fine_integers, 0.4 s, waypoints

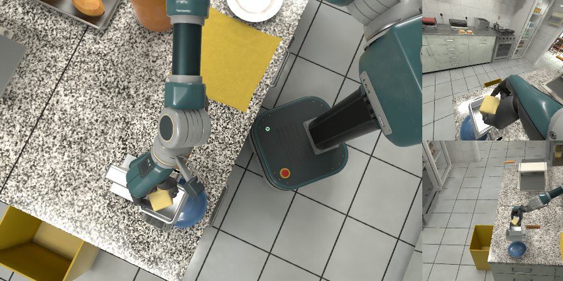R 589 45 1229, 0 42 -91, 100 0 0, 26, tips 15 16 124, 15 69 126, 6 45 63, -10 42 56, -22 42 51. Camera 481 68 2055, -5 -12 -99, -94 35 0
58919,4519,122885,-19835,-19857,-4310,2637,1491,1561,12448,1484,6935,12552,632,4461,6318,-975,4234,5603,-2206,4160,5090

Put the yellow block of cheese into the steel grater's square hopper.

58796,5279,122625,-19814,-19841,-4342,1146,1615,3021,12244,1723,5668,12221,632,4463,6310,-983,4250,5582,-2176,4162,5087
